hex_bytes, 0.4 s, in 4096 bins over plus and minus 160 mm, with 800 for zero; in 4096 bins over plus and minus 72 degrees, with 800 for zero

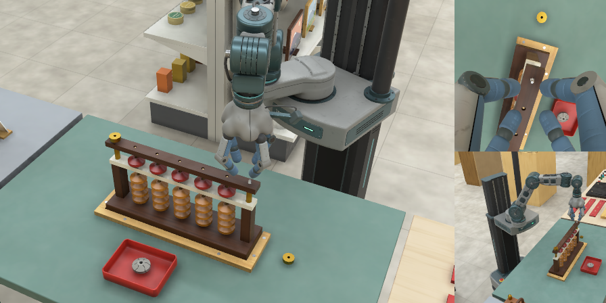R 49 788 947, 0 100 0, -82 0 -57, 40, tips 0 -29 157, 29 0 157, 0 30 157, -29 0 157. Base. Camera 1044, 1 62 78, 100 -1 0

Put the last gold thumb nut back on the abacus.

C095FD9127FB7FB3D3BFE800800800800800800800800800800800800800800800
